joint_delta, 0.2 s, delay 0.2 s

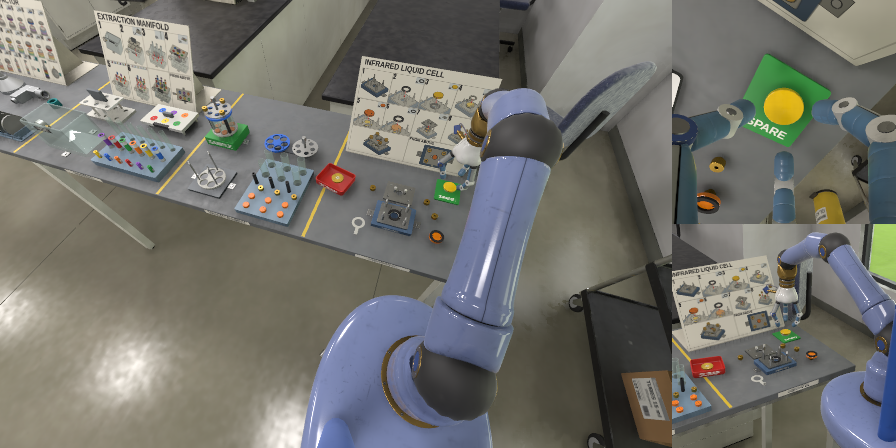R joints 7 51 -6 67 6 63 84, 636 -102 62, -1 1 -100, -13 -99 -1, 52, tips 0 -34 147, 29 17 147, -29 17 147. Torso joints 528. Base. Camera 8 164 702, 52 10 -85, 18 -98 0

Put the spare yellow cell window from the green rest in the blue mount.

R496521501517503462501501t500500500i500500500m500500500 B500500500
